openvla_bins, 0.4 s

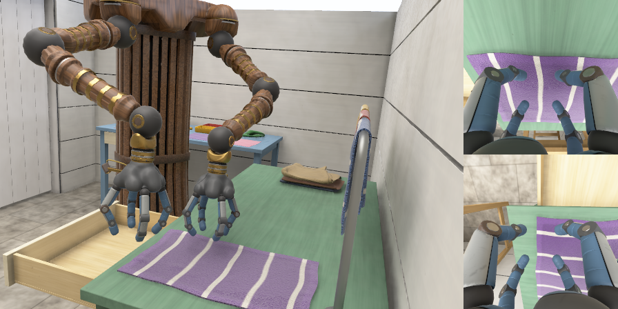R -254 194 968, -12 99 11, 89 6 45, 85, tips 0 -52 179, 52 0 179, 0 52 179, -52 0 179. L -69 235 1133, -13 99 6, 89 9 45, 85, tips 0 52 179, 52 0 179, 0 -52 179, -52 0 179. Base. Camera 1343, 7 -97 -22

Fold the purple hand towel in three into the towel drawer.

172 159 104 125 128 129 111 128 128 128 128 128 128 128 128 128 128 128 128 128 128 128 128 128 128 111 128 128 128 128 128 128 128 128 128 128 128 128 128 128 128
